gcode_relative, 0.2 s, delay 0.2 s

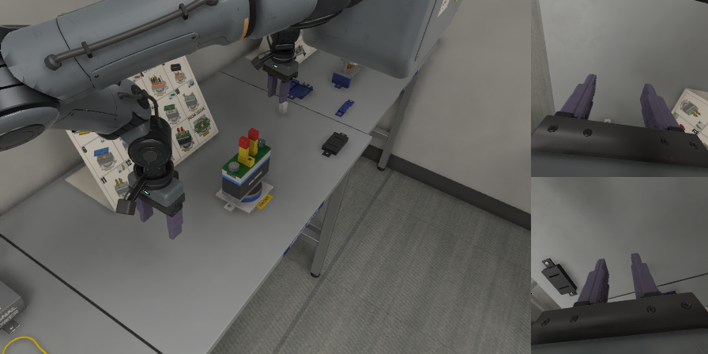R 330 -290 128, -1 0 -100, 99 -17 -1, 34. L 243 312 173, 0 0 -100, 100 0 0, 65. Base. Camera -190 706 858, 34 -64 -69, -84 -54 8

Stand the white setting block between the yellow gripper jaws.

T1 G91 G1 X8.9 Y-27.1 Z-24.2 A0.0 B0.1 C-0.2 S34.4
